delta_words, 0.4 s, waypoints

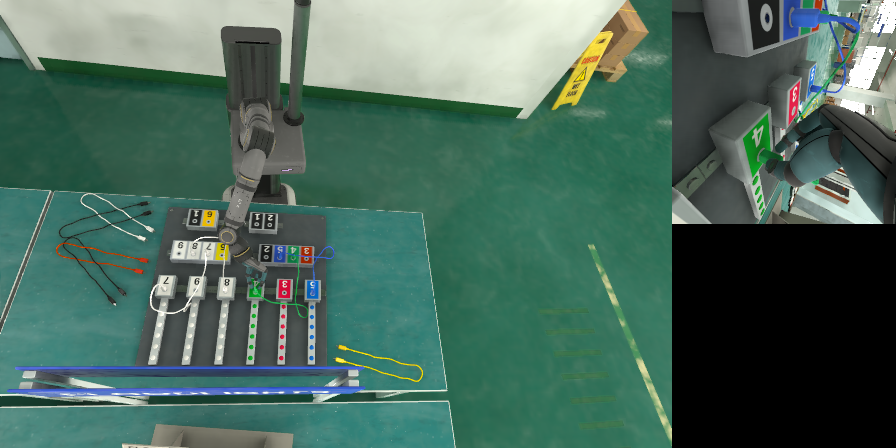R -86 1308 424, -7 68 -73, 100 10 0, 5, tips 13 28 103, 13 53 105, 5 38 53. Base. Camera 1366, 13 88 46, 99 -15 0

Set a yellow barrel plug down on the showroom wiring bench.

R right 6 up 83 away 37 tipaway 10 cw 16 tipright 10 open 6t500496500i500504500m500499508 B500500500
